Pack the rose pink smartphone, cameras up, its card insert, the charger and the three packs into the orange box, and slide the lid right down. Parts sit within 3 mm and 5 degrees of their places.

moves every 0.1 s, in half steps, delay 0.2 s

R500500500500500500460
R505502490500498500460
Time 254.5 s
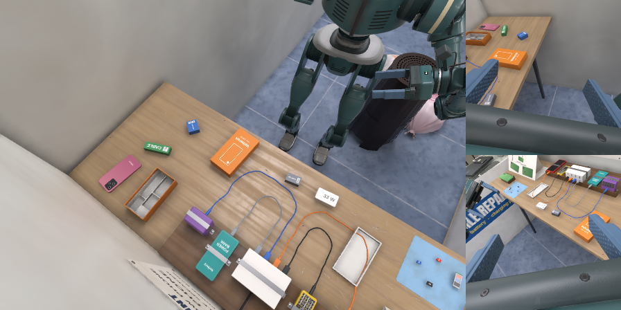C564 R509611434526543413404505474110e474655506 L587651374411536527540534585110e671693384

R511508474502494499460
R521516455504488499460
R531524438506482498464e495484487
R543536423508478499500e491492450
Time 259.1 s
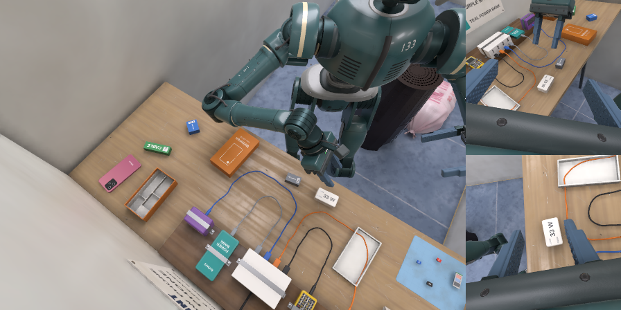C564 R558679314554579470451500413053e475670371 L609651318407536495508534594110e685693355

R506550493
R508564493
R510574492
R510580492
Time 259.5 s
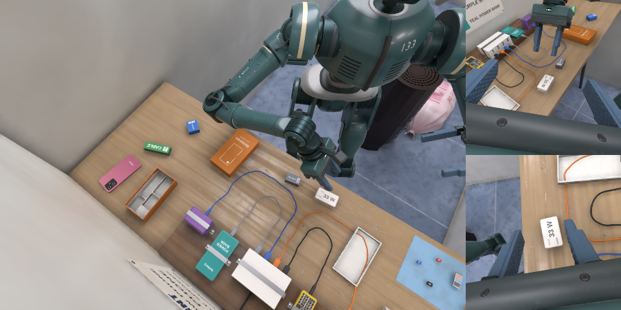C564 R559687313554579470451500413053e476673373 L609651318407536495508534594110e685693355

R510580492
R510578492
R512570491
R512556491
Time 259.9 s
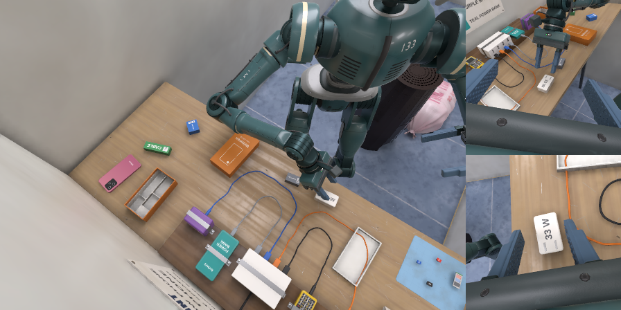C564 R561705312554579470451500413053e477680376 L609651318407536495508534594110e685693355

R509538494
R506524498
R502512499
hold
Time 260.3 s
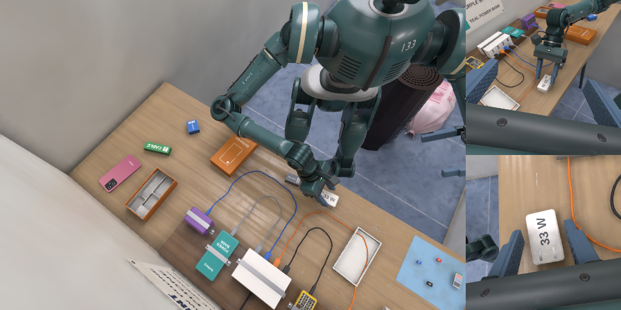C564 R563717310554579470451500413053e480686378 L609651318407536495508534594110e685693355

hold
R500500500500500500494
hold
R500500500500500500494
R500500500500500500494
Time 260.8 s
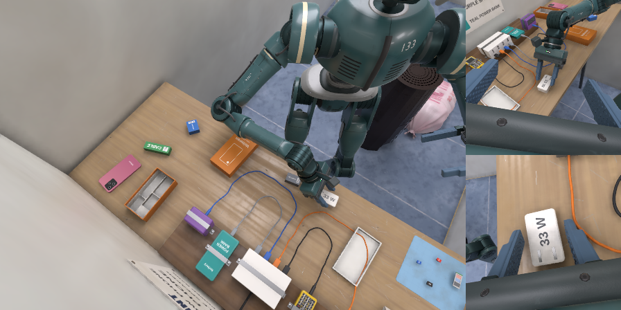C564 R563717310554579470451500413047e480686378 L609651318407536495508534594110e685693355

R500500500500500500494
hold
R500496500
R497484499500508500494
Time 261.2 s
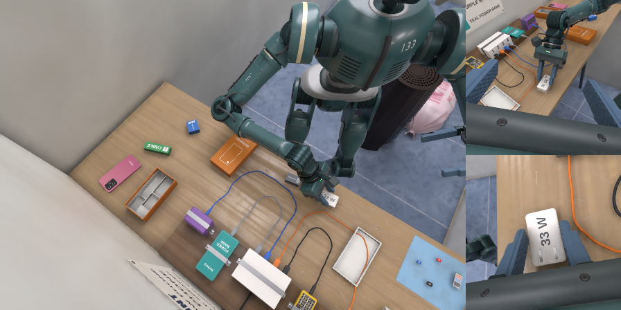C564 R563717310554579470451500413041e480686378 L609651318407536495508534594110e685693355

R490468497500518500500
R471456498500528500500
R445452498500536500500
R410466501500542500500
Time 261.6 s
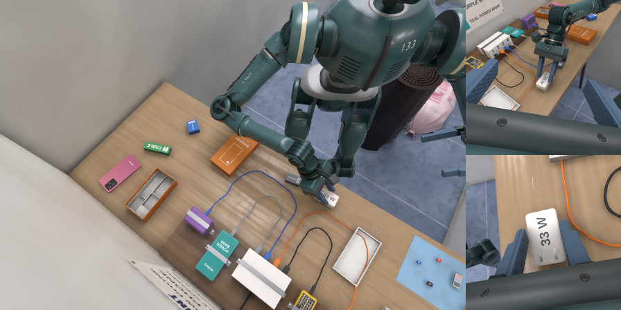C564 R562712310550579465443500418041e480685378 L610651318407536495508534594110e685693355

R381482504500544500500
R367492505502542499500
R362494505502542499500
R362494505500542500500
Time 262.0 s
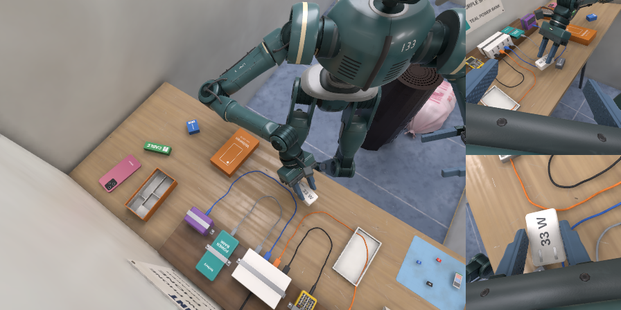C564 R540706310537579451420500440041e470679388 L609651318407536495508534594110e685693355

R363494507500542500500
R363496507501542502500
R363496507501542502500
R363494507500542500500
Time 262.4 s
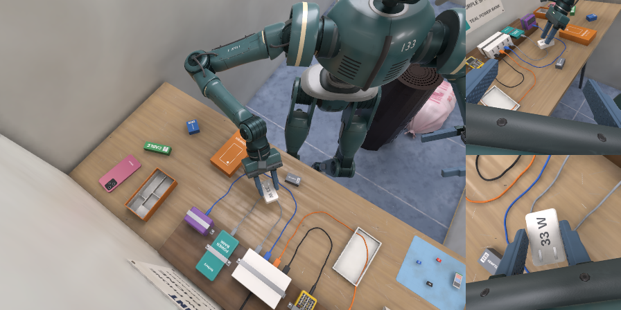C564 R509704312520579442405500468041e460664406 L609651318407536495508534594110e685693356

R361494508500544500500
R359494508500544500500
R362494509500542500500
R362494509503542501500
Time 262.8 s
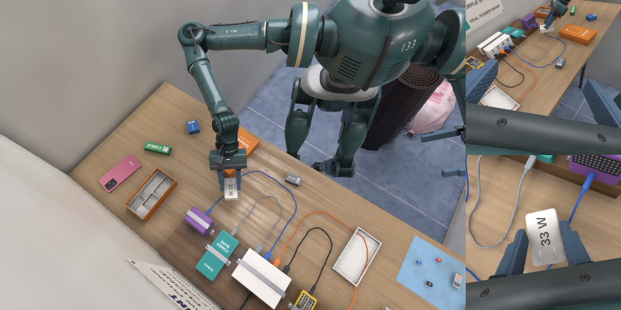C564 R475703314497579438400501505041e456643419 L609651318407536495508534594110e685693355

R360494510503542501500
R364496511500542500500
R373500511500540500500
R392504510501534502500
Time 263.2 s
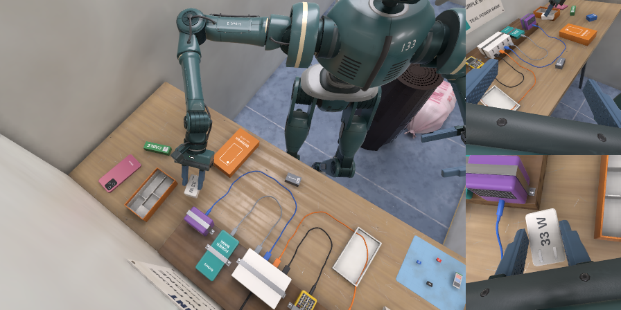C564 R444701317478579443407501536041e457638421 L609651318407536495508534594110e685693355

R414506506501528502500
R443506503499520503500
R467508502500512500500
R486504501500504500500
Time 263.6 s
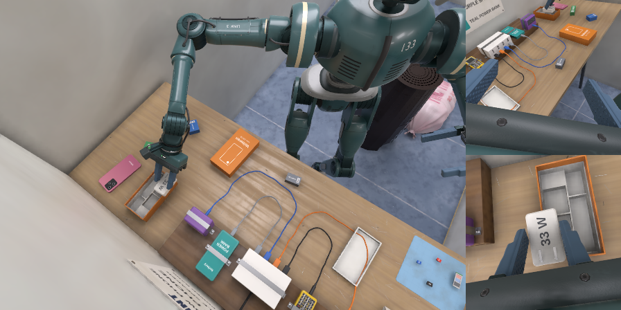C564 R425702319466579449417500555041e457642419 L609651318407536495508534594110e685693355

R496500501
R501500502
hold
R500502500
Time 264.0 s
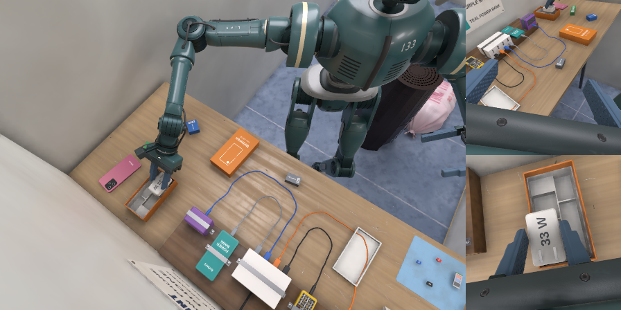C564 R423703319465579449418500557041e456643419 L609651318407536495508534594110e685693355

R497508503
R494516507
R493524505
R497528503
R500526500
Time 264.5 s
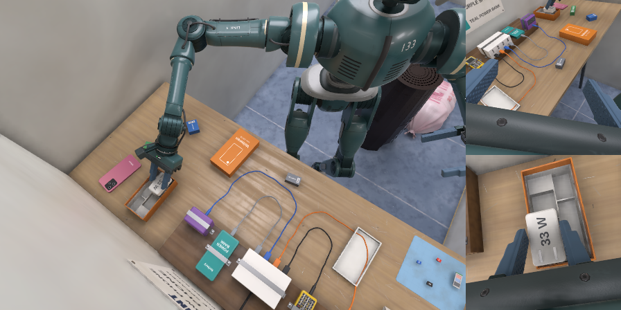C564 R422705320465579449418500557041e456643419 L609651318407536495508534594110e685693355

R500518500
R504510500
R510504503
R507500502
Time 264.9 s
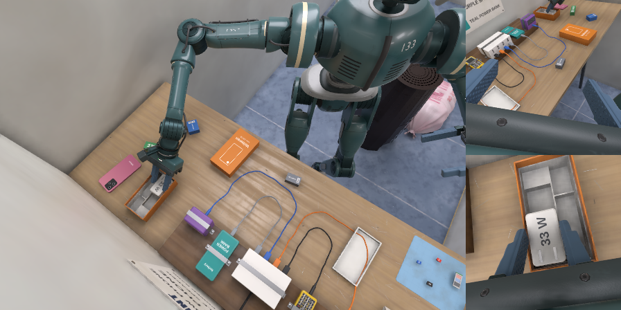C564 R422710320465579449418500557041e456645418 L609651318407536495508534594110e685693355

hold
hold
R500500500500502500511
hold
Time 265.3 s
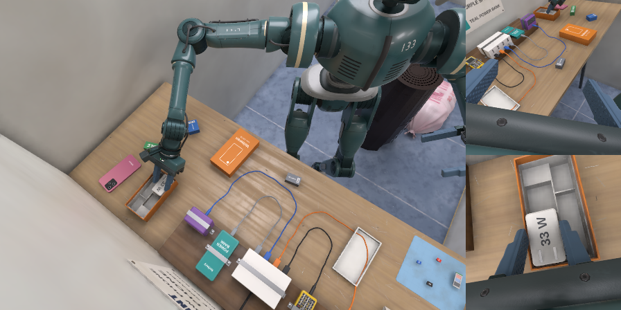C564 R423711321465579449418500557041e456644419 L609651318407536495508534594110e685693355

hold
hold
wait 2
R501484502500494500500
R504468509500486500500
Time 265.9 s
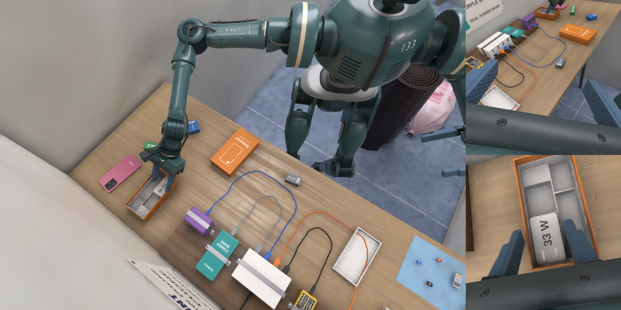C564 R423711321465579450418500557052e456645419 L609651318407536495508534594110e685693355

R512462530502478499500e505438528
R519466553504470499500e513414538
R524474577502466499500e523400547
R529486596503464501500e531416561
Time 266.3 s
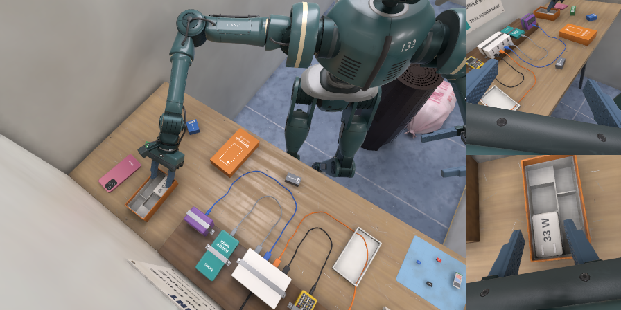C564 R425705324470579447413500549052e457637422 L609651318407536495508534594110e685693356

R528490605503464501500
R529494607502462499500
R530494609504460499500
R534494613504458499500
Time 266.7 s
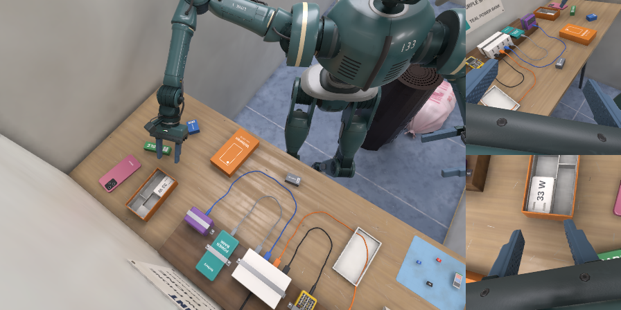C564 R430701343484580443403499524052e463619435 L610651318407536495508534594110e685694355

R537494610504458499500
R536496606504460499500
R528496592504464499500
R522496573502472499500
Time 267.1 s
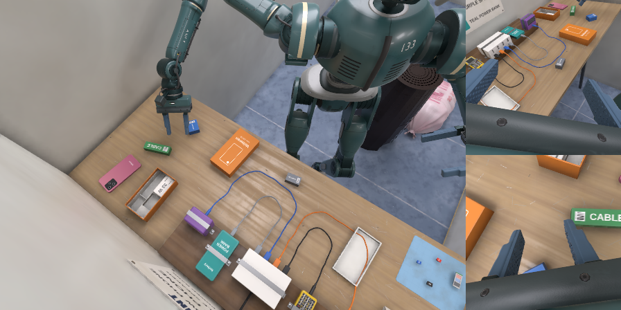C564 R439700371504582443400499491052e475623460 L609651318407536495508534594110e685694355

R516498552502480499500
R511498534502486499500
R505500517
R500500506
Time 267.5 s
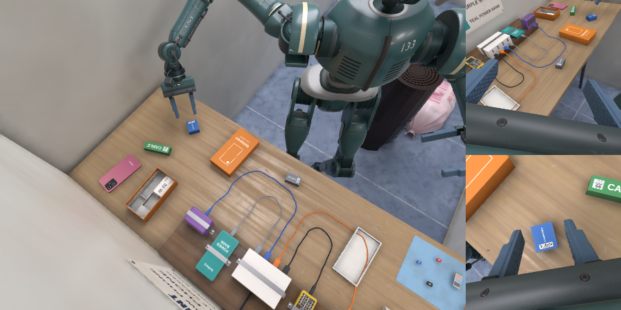C564 R443699384515582445403500474052e480624467 L609651318407536495508534594110e685694355

hold
R500500500
hold
R501510497
R502522495
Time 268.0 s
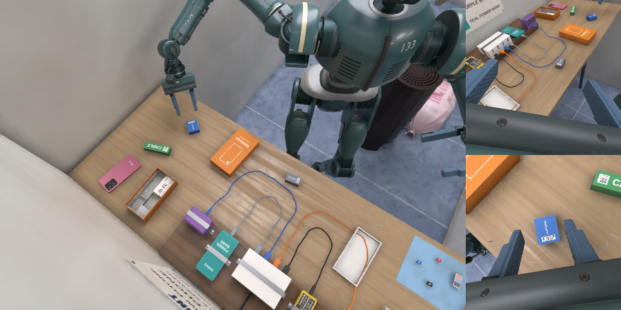C564 R444699387516582446404500471052e481624468 L609651318407536495508534594110e685694355

R503538492
R505554490
R506558487500498500500
R504552488
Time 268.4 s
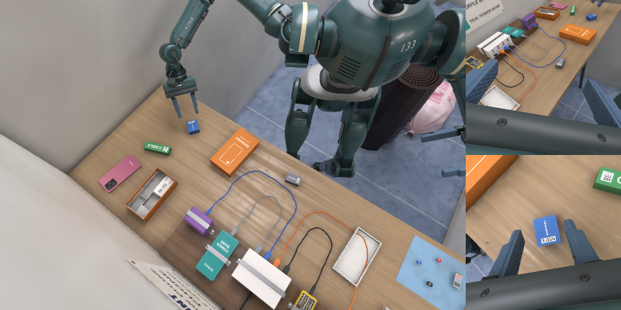C564 R444704386516582446404500471052e479626467 L610651318407536495508534594110e685694355

R503540490e485522489
R502526495
R501514497
hold
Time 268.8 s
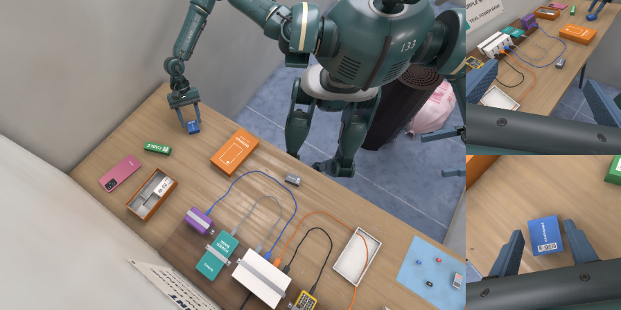C564 R445715383517582446405500470052e475631463 L609651318407536495508534594110e685693355

hold
hold
R500500500500500500495
hold
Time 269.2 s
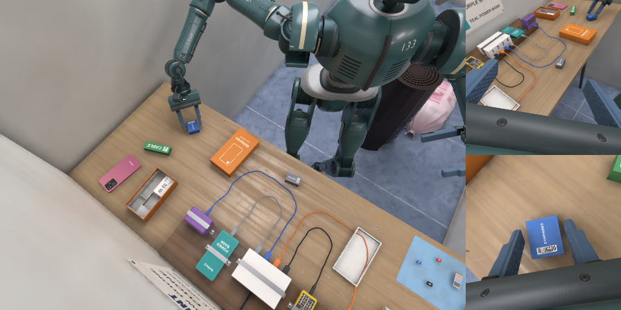C564 R445717383517582446405500470052e474632463 L609651318407536495508534594110e685693356

R500500500500500500495
hold
R500498500500500500495
hold
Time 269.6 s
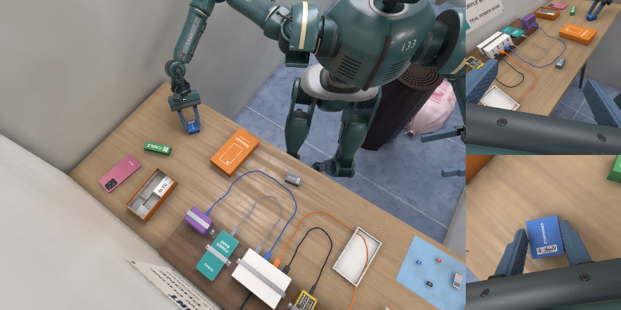C564 R445717383517582446405500470042e474632463 L609651318407536495508534594110e685693356

hold
hold
R500496500500500500495
R499482498
R497464493500504500500
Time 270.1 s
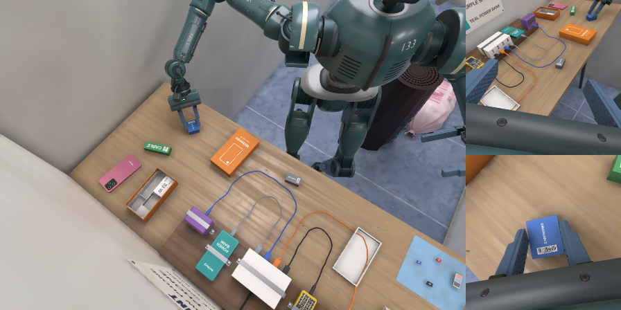C564 R445717383517582446405500470041e474632463 L609651318407536495508534594110e685693356

R494446479500508500500
R485442456500514500500
R470456424500526500500
R460474398500534500500
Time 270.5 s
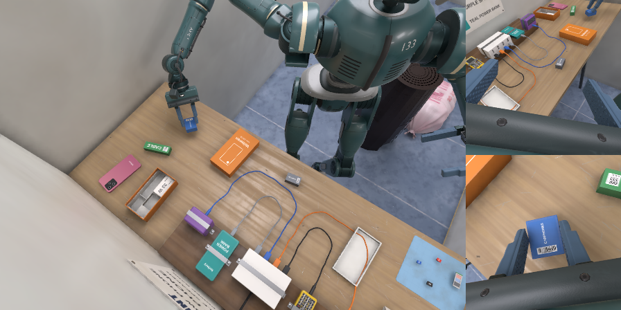C564 R443706378513583445403500476041e475626462 L610651318407536495508534594110e685693356

R455488387500538500500
R454494383500540500500e455502413
R454496383498540501500
R452496384498540501500
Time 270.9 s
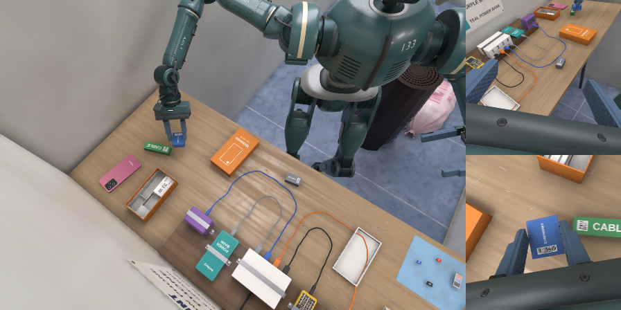C564 R435702357500583444400500500041e468623449 L609651318407536495508534594110e685693356

R452496384498542501500
R453496385498540501500
R453496392500538500500
R455498402501536502500
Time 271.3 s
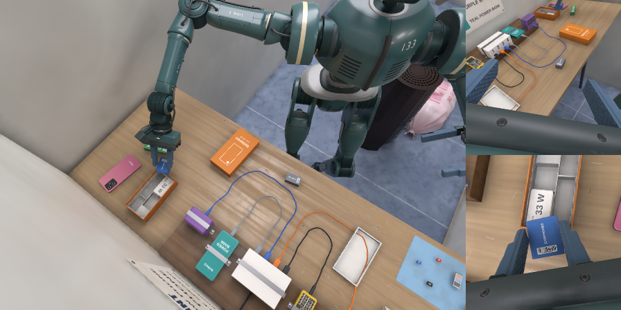C564 R423701328482583447406500533041e458635425 L609651318407536495508534594110e685693356

R461502418499532503500
R471504438499524503500
R482506460501514502500
R491506478501508502500
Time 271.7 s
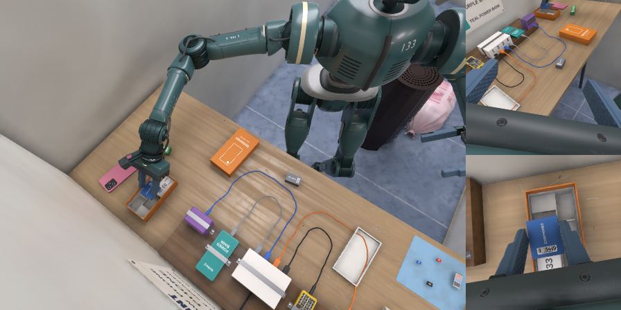C564 R415702310470583452416501554041e458655407 L609651318407536495508534594110e685693356

R496504491
hold
hold
R499510503
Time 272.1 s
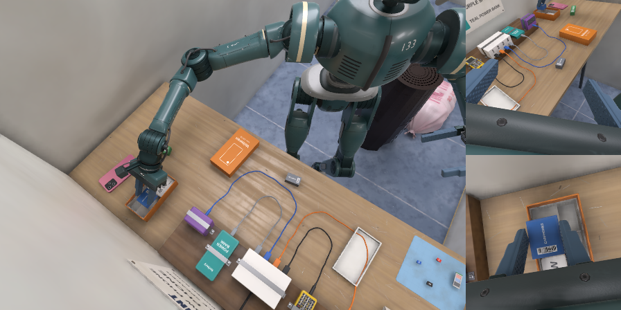C564 R414703307468583454418500557041e459658403 L609651318407536495508534594110e685693356

R498522505
R499528503
R500528500
R501526502
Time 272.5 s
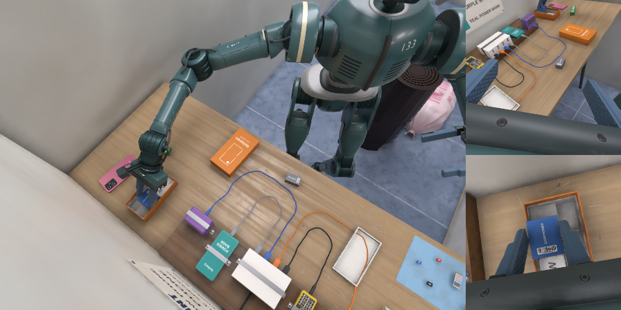C564 R414706308468583454418500557041e459658403 L609651318407536495508534594110e685693356

R501520502
R502510499
R505504496
hold
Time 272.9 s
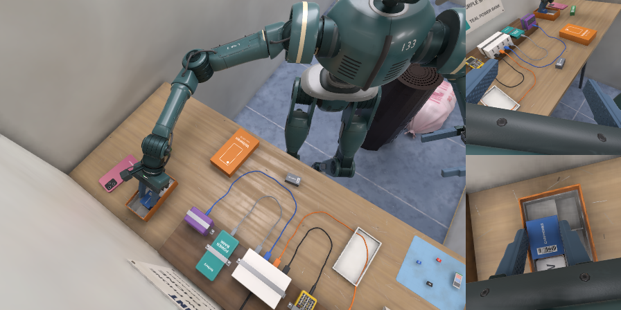C564 R414711308468583454418500557041e459660403 L609651318407536495508534594110e685693356

hold
hold
R500500500500500500511
hold
hold
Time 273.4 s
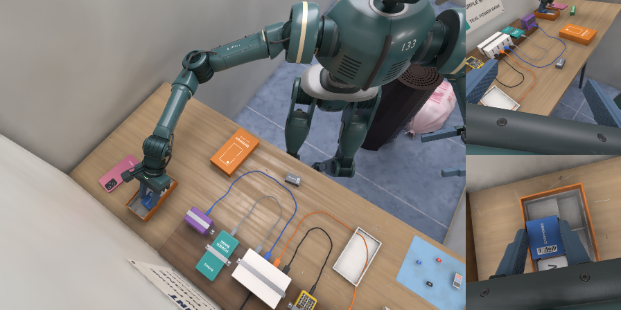C564 R414711307468583454418500557041e459660403 L609651318407536495508534594110e685693356

hold
hold
hold
R499484503500508500489
R499470509500518500500
